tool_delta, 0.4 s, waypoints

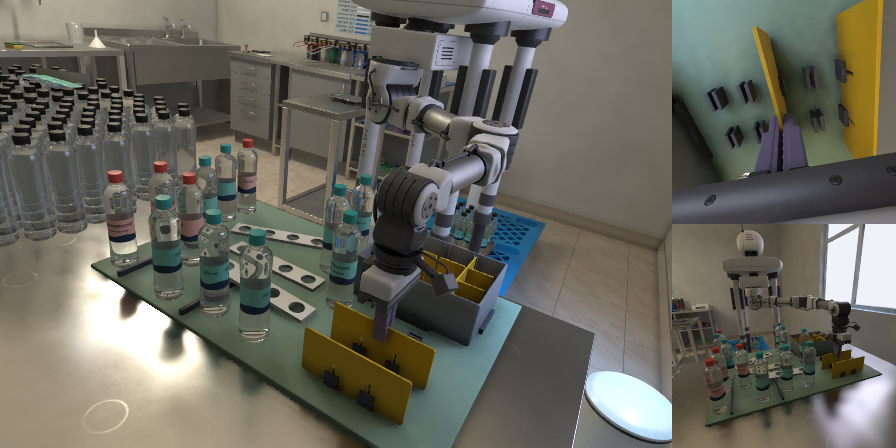R 117 434 543, 0 100 0, -55 0 -83, 2. Base. Camera 513, 5 43 90, 99 -11 0

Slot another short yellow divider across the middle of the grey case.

R500492439500500494498
